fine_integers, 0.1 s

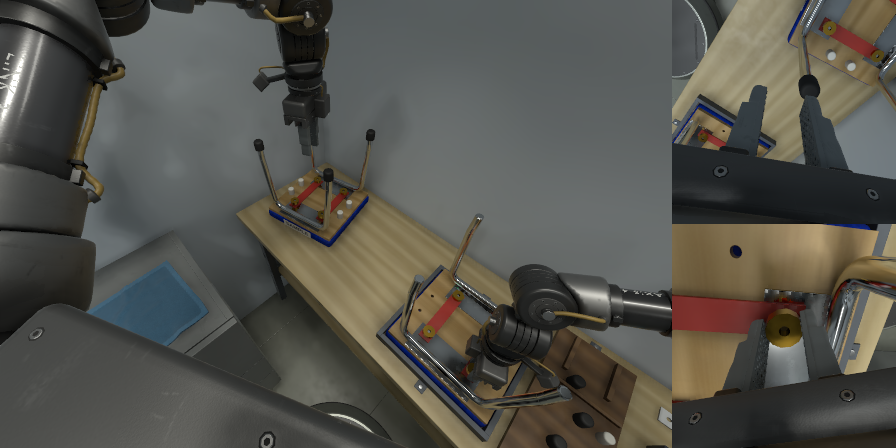R 360 -227 76, -7 -3 -100, -99 16 6, 27. L 601 250 410, 0 -1 -100, 100 -2 0, 29. Base. Camera 124 25 753, 61 21 -76, 32 -95 0
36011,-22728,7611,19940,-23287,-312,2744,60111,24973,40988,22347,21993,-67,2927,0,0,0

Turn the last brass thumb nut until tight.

35913,-22670,7595,17273,-25199,-301,4244,60103,24956,40989,22348,21993,-67,2927,0,-1,2
